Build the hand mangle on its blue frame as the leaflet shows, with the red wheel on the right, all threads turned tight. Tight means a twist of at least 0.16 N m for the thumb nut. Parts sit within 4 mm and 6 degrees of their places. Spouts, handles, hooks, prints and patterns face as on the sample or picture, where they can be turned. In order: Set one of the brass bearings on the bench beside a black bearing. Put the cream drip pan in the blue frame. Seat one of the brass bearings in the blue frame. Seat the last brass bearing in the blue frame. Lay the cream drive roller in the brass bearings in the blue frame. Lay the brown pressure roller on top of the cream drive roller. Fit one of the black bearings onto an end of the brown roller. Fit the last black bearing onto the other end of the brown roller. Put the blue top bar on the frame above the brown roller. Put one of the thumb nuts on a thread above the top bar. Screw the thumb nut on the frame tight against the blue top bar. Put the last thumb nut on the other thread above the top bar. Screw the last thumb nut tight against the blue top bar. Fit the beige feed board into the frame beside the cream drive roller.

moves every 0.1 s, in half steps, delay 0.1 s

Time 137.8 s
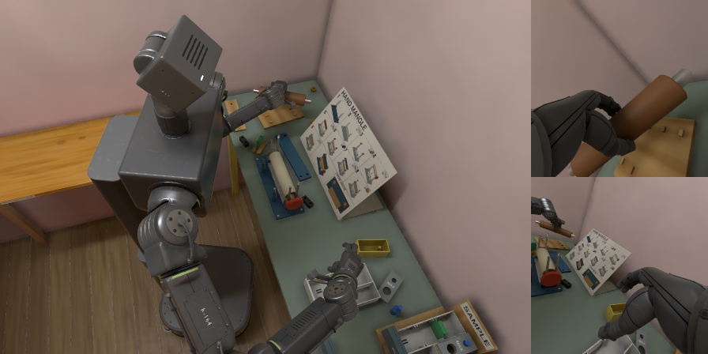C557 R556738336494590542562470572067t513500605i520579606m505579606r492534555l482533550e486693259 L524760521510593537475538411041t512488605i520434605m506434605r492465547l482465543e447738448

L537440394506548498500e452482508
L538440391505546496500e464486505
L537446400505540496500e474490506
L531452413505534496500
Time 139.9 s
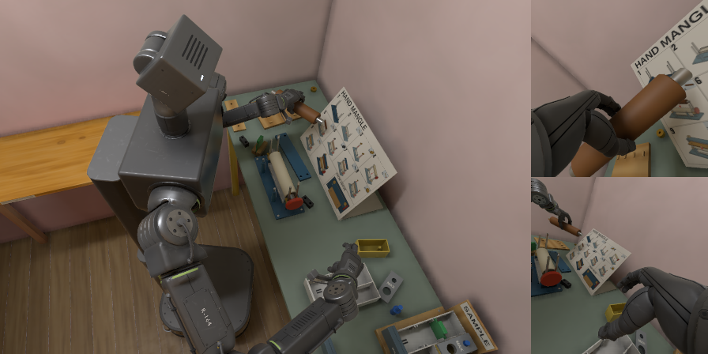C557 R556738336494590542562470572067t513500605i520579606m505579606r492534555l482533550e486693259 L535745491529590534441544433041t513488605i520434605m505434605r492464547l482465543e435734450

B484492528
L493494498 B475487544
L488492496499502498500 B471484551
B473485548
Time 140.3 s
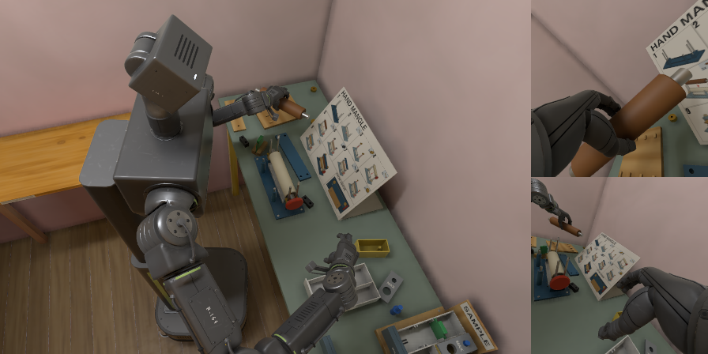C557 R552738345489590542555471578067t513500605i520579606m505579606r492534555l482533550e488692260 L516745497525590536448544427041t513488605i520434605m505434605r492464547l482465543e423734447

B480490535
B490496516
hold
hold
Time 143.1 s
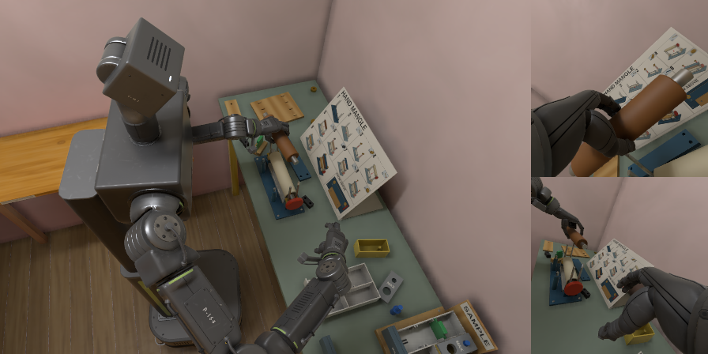C557 R547738351486590541548470582067t513500605i520579606m505579606r492534555l482533550e491693262 L518742447540590520418544463041t512488605i520434605m505434605r492464547l482465543e409735439

L521520436497522499500
L513516461499514498500
L505510479
L501506491500504500500
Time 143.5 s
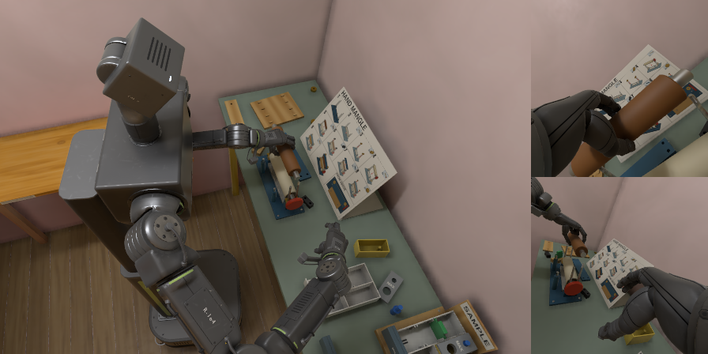C557 R547738351486590541548470582067t513500605i520579606m505579606r492534555l482533550e491693262 L522746437542590514415544473041t512488605i520434605m505434605r492464547l482465543e412737438

hold
hold
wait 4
L496500501
L496504501
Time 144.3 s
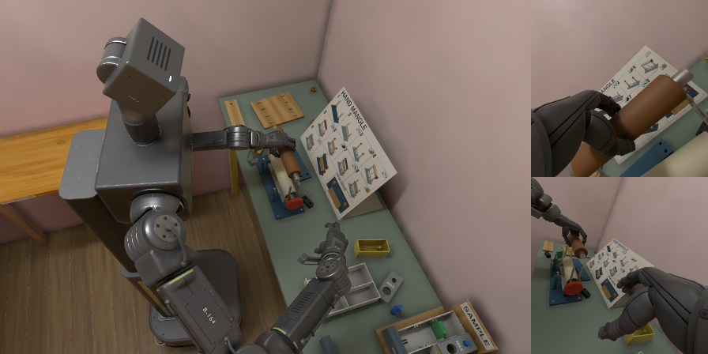C557 R546738351486590541548470582067t513500605i520579606m505579606r492534555l482533550e491693262 L523747437542590514414544474041t512488605i520434605m505434605r492464547l482465543e412737438

L496512500
L496518500
L496524500
L496528500t504463487i499517497
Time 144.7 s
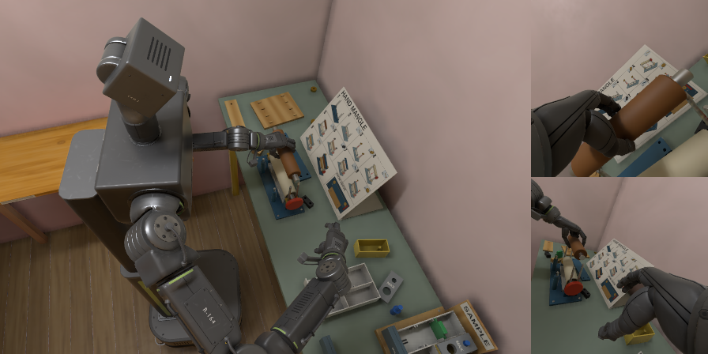C557 R546738351486590541548470582067t513500605i520579606m505579606r492534555l482533550e491693262 L522749437542590514414544474041t512488605i520434605m505434605r492464547l482465543e411736438

L496530500500498500500
L496530501
L496532501e496498495
L496532501e497498499
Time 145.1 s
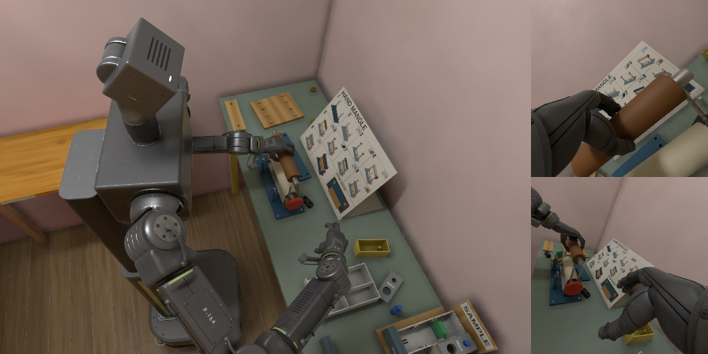C557 R546738351486590541548470582067t513500605i520579606m505579606r492534555l482533550e491693262 L522753437542590514414544473041t512488605i520434605m505434605r492464547l482465543e410736436

L496532500e497498503
L496532500e499498509
L497534499e501498515
L498536501e502498510
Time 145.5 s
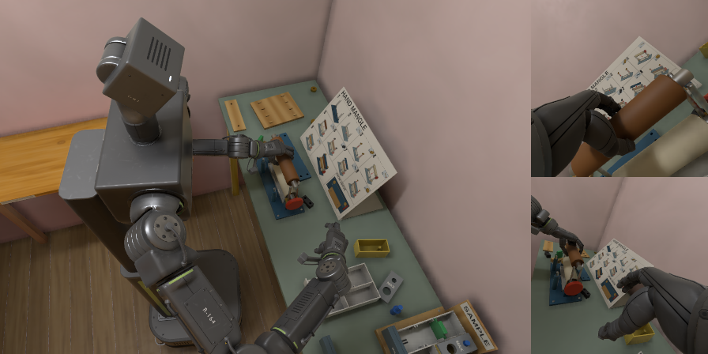C557 R546738351486590541548470582067t513500605i520579606m505579606r492534555l482533550e491693262 L522759437542590514414544473041t512488605i520434605m505434605r492464547l482465543e409736436

L498538501e503500501
L498536501
L496532500
L496526500
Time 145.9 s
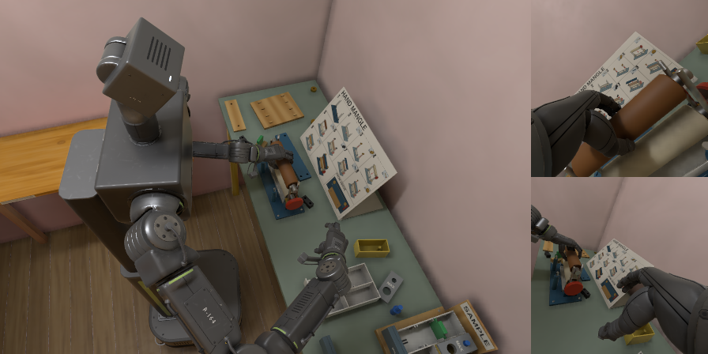C557 R547738351486590541548470582067t513500605i520579606m505579606r492534555l482533550e491693262 L522766437542590514414544473041t512488605i520434605m505434605r492464547l482465543e409736437

L497518499
hold
L498504501
hold
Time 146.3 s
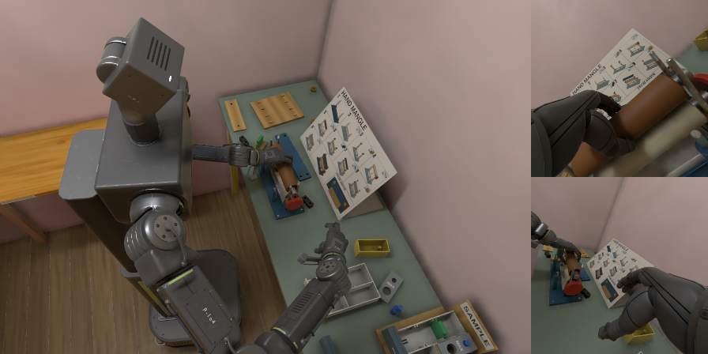C557 R546738351486590541548470582067t513500605i520579606m505579606r492534555l482533550e491693262 L522769437542590514414544473041t512488605i520434605m505434605r492464547l482465543e409736435

hold
hold
Lt502481496i499509499m499510498
Lt500501500i500501500m500501500
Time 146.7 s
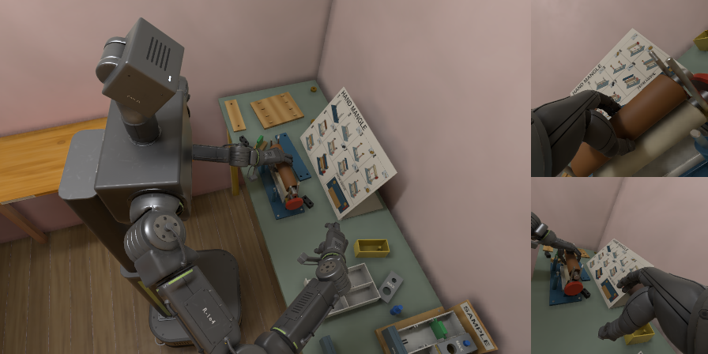C557 R546738351486590541548470582067t513500605i520579606m505579606r492534555l482533550e491693262 L522770437542590514415544473041t512487605i520433605m505433605r492464547l482465543e409736435

Li500499500m500499500
Lt500501500i500498500m500498500
Lt500501500i500498500m500498500
Lt500502500i500497500m500498500
L498500501t500509500i500492500m500493500r500500501l500501503
Lt500510500i500490500m500490500r500502505
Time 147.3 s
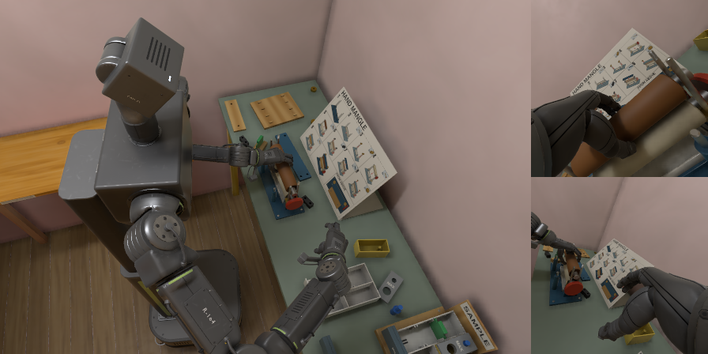C557 R546738351486590541548470582067t513500605i520579606m505579606r492534555l482533550e491693262 L522770437542590514414544473048t512491605i520430606m505430606r492464547l482465543e409736435

Lt500507500i500494500m500493500r500501504l500502505
Lt500502500i500499500m500498500l500500503
Lr500502503l500500503
Lr500502503
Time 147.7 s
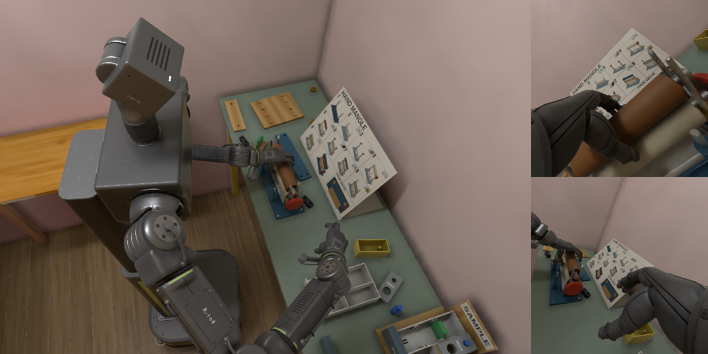C557 R546738351486590541548470582067t513500605i520579606m505579606r492534555l482533550e491693262 L522770437542590514414544473065t512499605i520422606m505422606r492465551l481467547e409736435

Lr500501503
Lr500499502l501501502
Lt501499500
Ll501500501
hold
L496496501t500506500i500494500m500494500
L494490500
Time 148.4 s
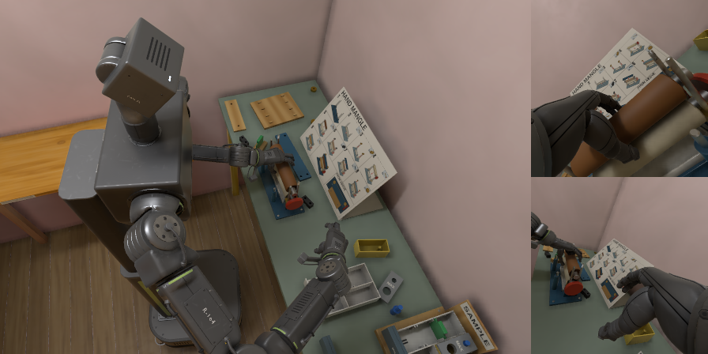C557 R546738351486590541548470582067t513500605i520579606m505579606r492534555l482533550e491693262 L522770437542590514414544473062t513498605i520423606m505423606r492466555l482467550e409736435

L489482498l500501500
L483470496
L476462498499496498500
L468458501497492497500e472488500
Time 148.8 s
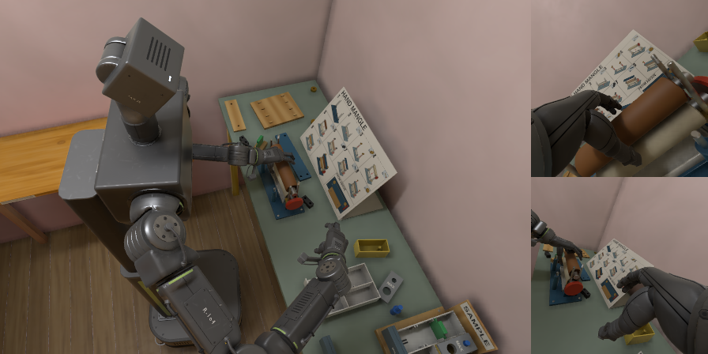C557 R546738351486590541548470582067t513500605i520579606m505579606r492534555l482533550e491693262 L521768436542590514414544473074t513504605i520417606m505417606r492466555l482467550e408736436

L460464509494486496500e466484500
L454472515492478495500e463482499
L451484523488470492500e460482490
L447498531484464491500e457482478
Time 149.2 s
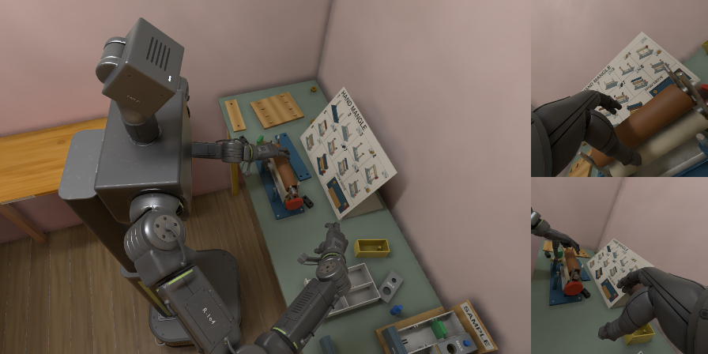C557 R546738351486590541548470582067t513500605i520579606m505579606r492534555l482533550e491693262 L516762437543589514417545466075t513504605i520417606m505417606r492466555l482467550e403733435

L447508535482460487500e460482473
L447516540482458487500e462480478
L445518540482456487500e468480489
L445520542481454488500e472482500
